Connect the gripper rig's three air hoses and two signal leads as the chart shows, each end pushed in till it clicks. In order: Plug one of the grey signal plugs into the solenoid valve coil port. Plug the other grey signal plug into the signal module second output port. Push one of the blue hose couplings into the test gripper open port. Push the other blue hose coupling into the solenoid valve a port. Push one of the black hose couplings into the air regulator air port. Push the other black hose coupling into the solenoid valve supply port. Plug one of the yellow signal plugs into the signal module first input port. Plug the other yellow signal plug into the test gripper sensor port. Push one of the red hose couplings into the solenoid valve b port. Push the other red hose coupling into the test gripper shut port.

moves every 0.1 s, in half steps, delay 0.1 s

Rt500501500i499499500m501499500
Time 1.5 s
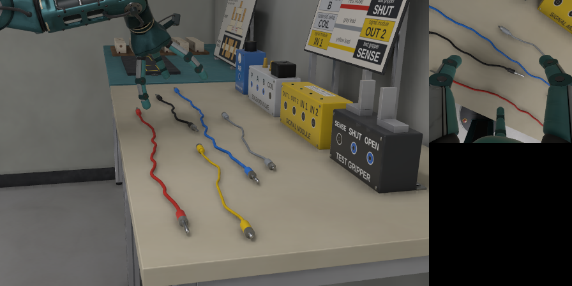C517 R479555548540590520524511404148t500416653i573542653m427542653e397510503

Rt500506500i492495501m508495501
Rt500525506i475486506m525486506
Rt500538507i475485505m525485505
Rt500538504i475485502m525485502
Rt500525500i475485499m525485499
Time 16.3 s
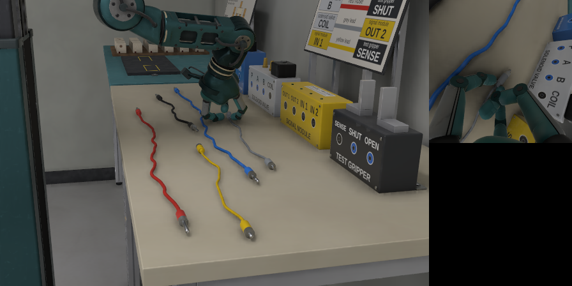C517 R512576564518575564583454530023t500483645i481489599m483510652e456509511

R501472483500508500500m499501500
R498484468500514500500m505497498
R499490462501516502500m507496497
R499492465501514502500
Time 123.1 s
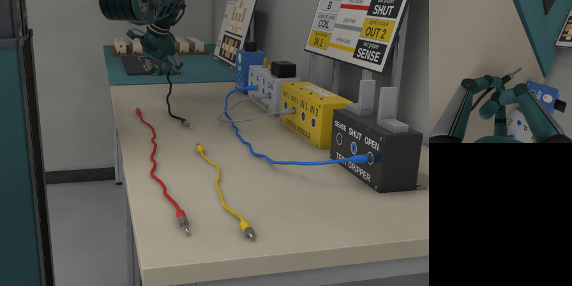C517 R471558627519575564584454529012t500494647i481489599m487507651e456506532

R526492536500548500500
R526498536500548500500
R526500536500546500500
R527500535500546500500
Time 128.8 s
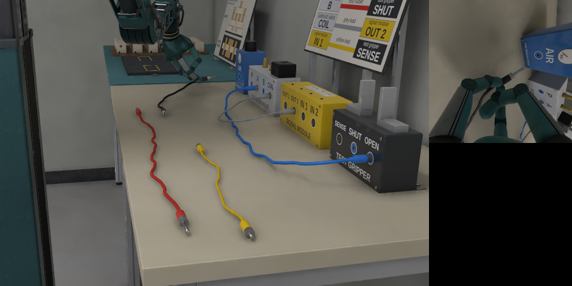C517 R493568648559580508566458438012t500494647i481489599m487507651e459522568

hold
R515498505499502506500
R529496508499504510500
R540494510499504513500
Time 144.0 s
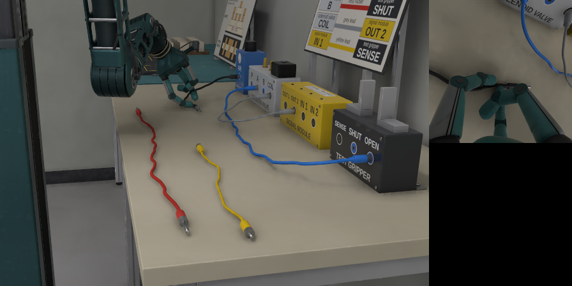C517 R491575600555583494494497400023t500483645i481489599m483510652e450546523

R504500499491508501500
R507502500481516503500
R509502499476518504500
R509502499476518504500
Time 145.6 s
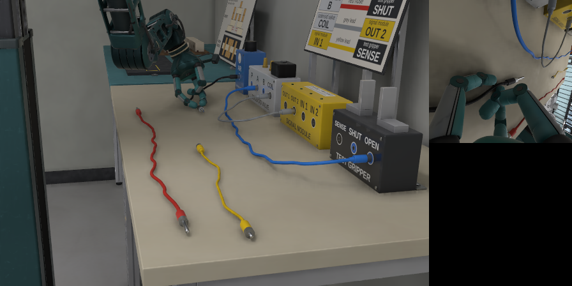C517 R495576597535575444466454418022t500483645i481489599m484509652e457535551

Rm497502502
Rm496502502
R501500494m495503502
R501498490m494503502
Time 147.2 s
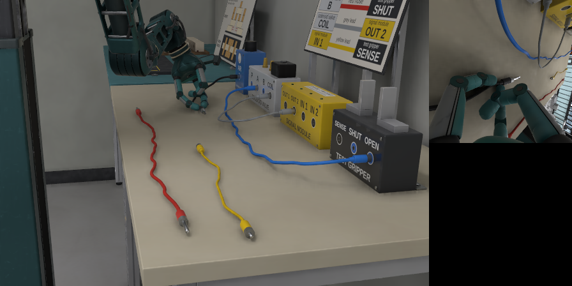C517 R496576591535575444467454418020t500484644i481489599m486508651e457538546

Rt500499501m489506504
Rm489506504
Rt500500501m489506504
Rm489506504
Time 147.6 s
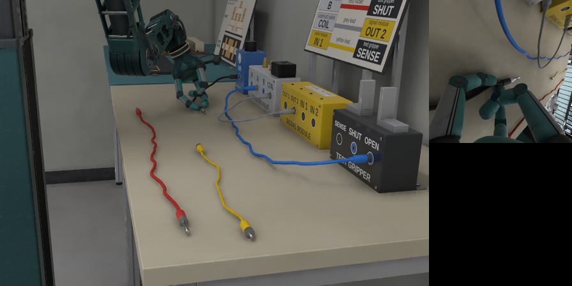C517 R496576591535575444467454418022t500483644i481489599m484509652e457538546

hold
Rt500502500m490506503
Rt500507502m498501502
Rt500507502m509495496
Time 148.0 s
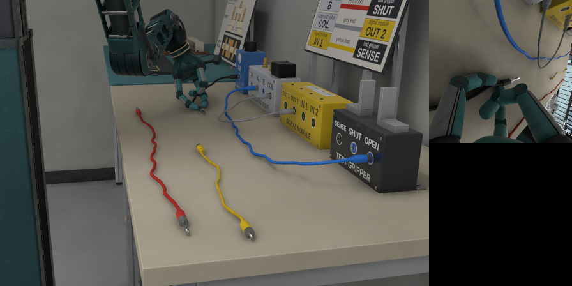C517 R496576591535575444467454418022t500484645i481489599m483510652e457538546

Rt500508500
Rt500511498
Rt500512496m505497498
Rt500512495m506497498
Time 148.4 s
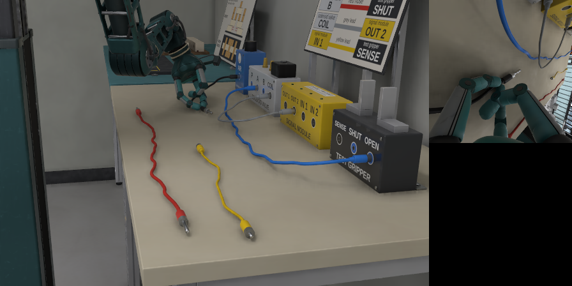C517 R496577591535575444467454418011t500493647i481489599m489507650e456538545

Rm507496497
hold
hold
Rt500497502m499501502
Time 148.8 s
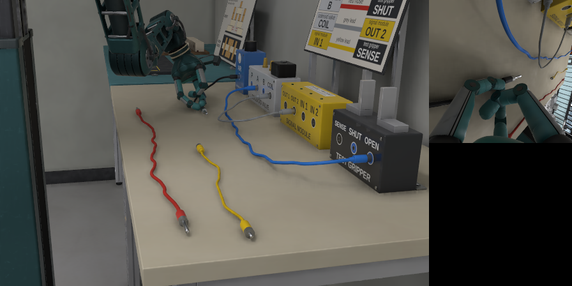C517 R496577591535575444467454418006t500500644i481489599m489506650e456538545

Rt500492501m497502502
Rt500492502
Rt500492501m495503502
Rt500492501m493504503
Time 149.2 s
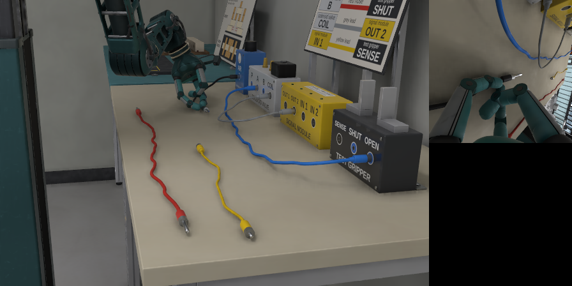C517 R496577591535575444467454418011t500494645i481489599m488507651e456538545

Rt500492501m492504504
Rt500494501
Rt500496501m493504503
hold
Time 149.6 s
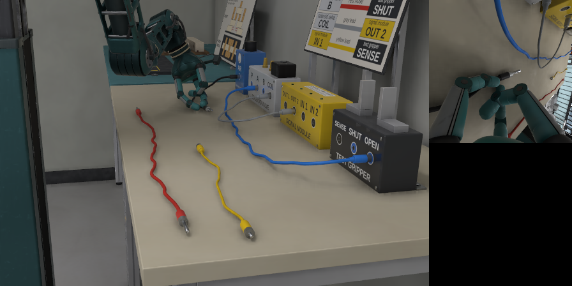C517 R496576591535575444467454418016t500489644i481489599m486508653e457538546

Rm494503503
Rm495503502
hold
Rm496502502
R499502498
R499496498m497502501
R500494500
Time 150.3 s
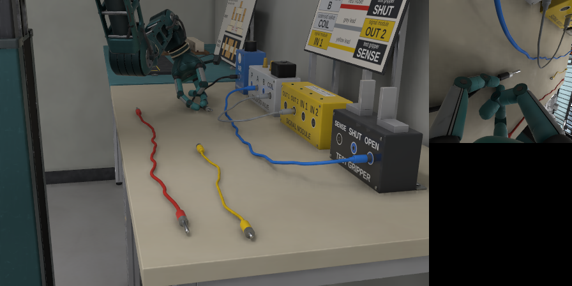C517 R496576591535575444467454418017t500488644i481489599m485508653e457538546

R500494500m501500499
Rm502499499
Rm503498499
hold
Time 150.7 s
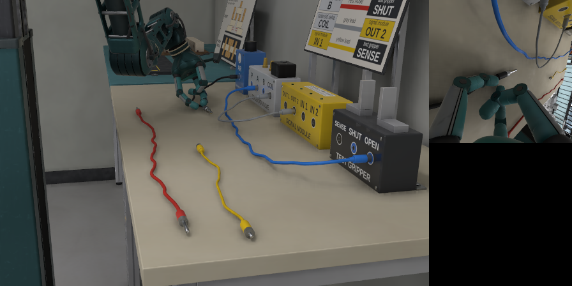C517 R496575591535575444467454418019t500487645i481489599m484509653e457538546

hold
Rt500496501m497502500
Rm497502500
hold
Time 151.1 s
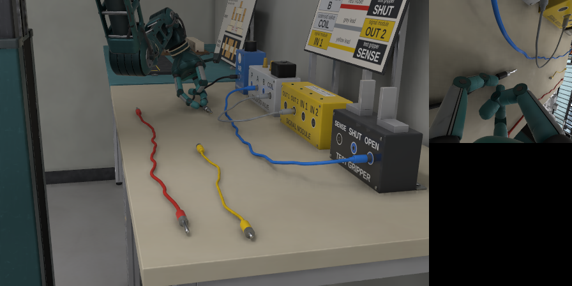C517 R496575591535575444467454418018t500486645i481489599m486508653e457538546

Rt500498500
hold
Rt500499500
hold
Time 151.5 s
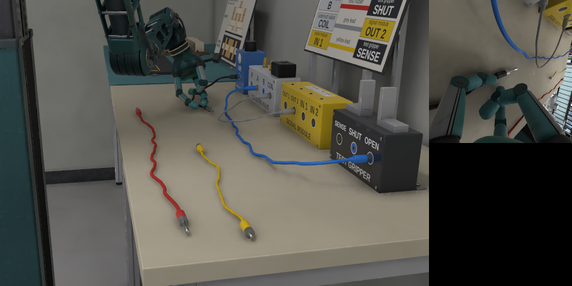C517 R496575591535575444467454418022t500483645i481489599m483510653e457538546

hold
hold
R501498497511498491500
R499496496520496482500
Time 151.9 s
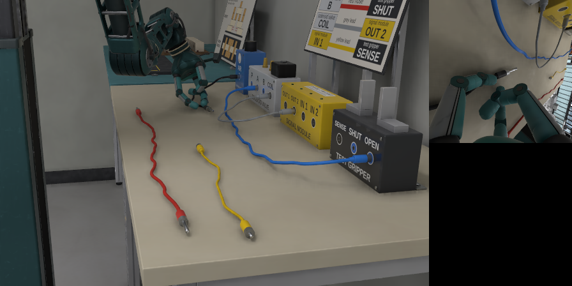C517 R496575591535575444467454418022t500483645i481489599m483510653e457538546

R501494494525496479500
R506494494524496482500
R509498496516496487500
R511502502502498496500
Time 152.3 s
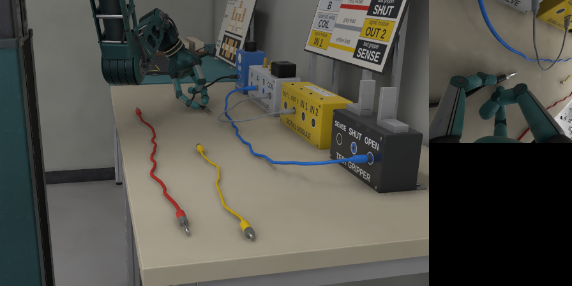C517 R497574590546578458464473411023t500483645i481489599m483510653e453542536

R510506505488504508500
R509510506479508516500
R508510505477508520500
R505508504480508518500
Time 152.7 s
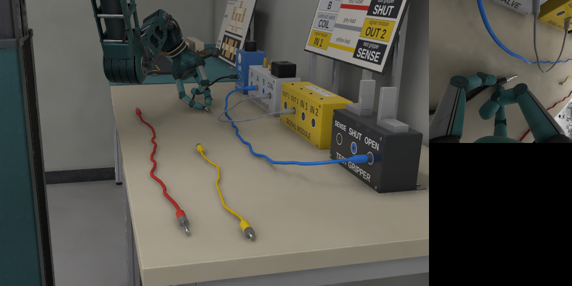C517 R499575591543577452463467413023t500483645i481489599m483510653e455541540

R503506501487506513500
R500506500
R500504500498500501500m498501500
Rm497502501
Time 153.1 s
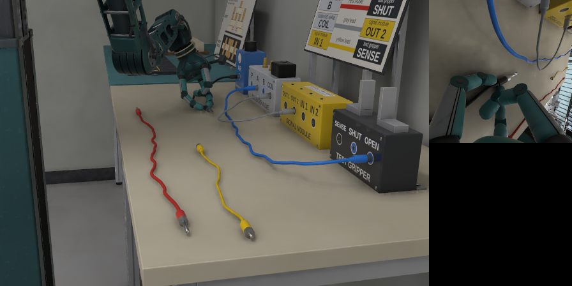C517 R499576591533575443464454419022t500483645i481489599m484509652e458538547

R500504500500500500500m496503502
R500502500m495503503
Rm494503503
Rm494504503
Rt500508501m496503502
Rm505497500
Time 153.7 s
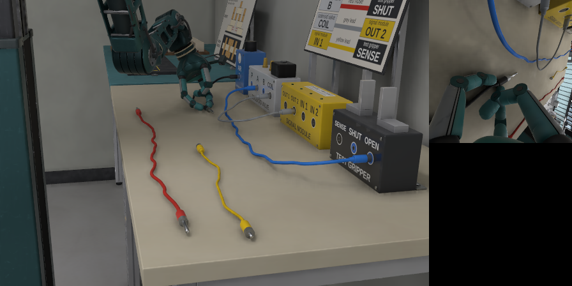C517 R499576591533575442464454419022t500483645i481489599m484509652e458537547

Rt500509500m509495496
Rt500511498
Rt500513495m507496496
hold
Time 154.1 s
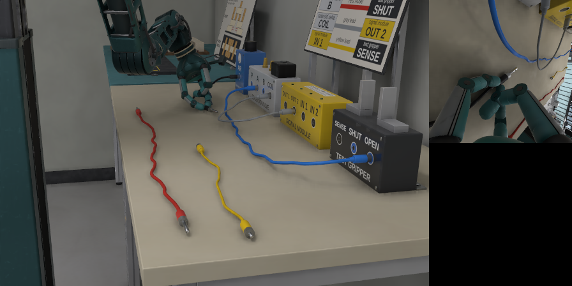C517 R499577591533575443464454419013t500492647i481489599m488507651e458538547

Rm507496497
Rm507496497
Rm507497497
Rt500508494m507497497
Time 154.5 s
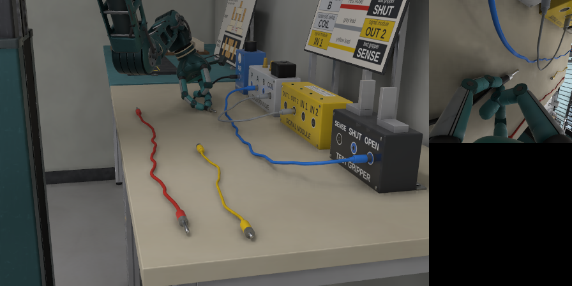C517 R499577591533575443464454419012t500494647i481489599m487508651e458538547

Rm508497497
hold
hold
R500494500
